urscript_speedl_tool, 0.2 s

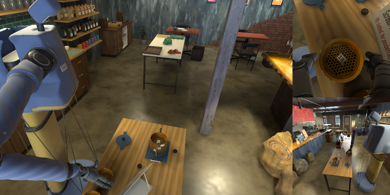R -261 1109 757, 38 82 42, 74 0 -68, 144, tips 0 -84 177, 15 83 178, -15 82 179. Base. Camera 1146, 2 53 85, 100 -3 0

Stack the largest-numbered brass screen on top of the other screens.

speedl(in_tool([-0.014, -0.002, 0.021, 0.00, 0.00, 0.00]), a=5)
rq_move(14)
set_thumb([0.000, 0.000, 0.000])
set_index([0.000, 0.000, 0.000])
set_middle([0.000, 0.000, 0.000])
set_base([0.000, 0.000, 0.00])
